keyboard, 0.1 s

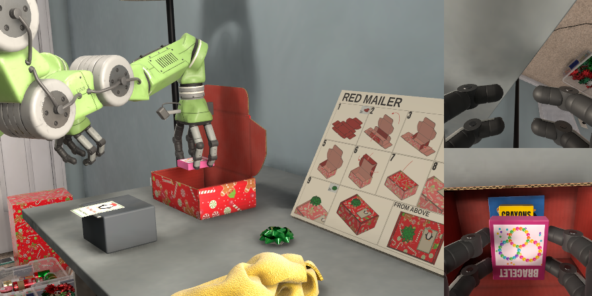R -76 301 1420, 1 100 1, -53 0 85, 51, tips 18 -32 146, 18 35 146, -18 34 147, -18 -33 146. L -360 309 1507, 19 93 31, -85 0 52, 27, tips 18 21 130, 18 -22 130, -18 -21 131, -18 21 131. Base. Camera 1169, -1 19 98, 100 5 0

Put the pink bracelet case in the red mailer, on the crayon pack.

R> d5 f8 w2 x15
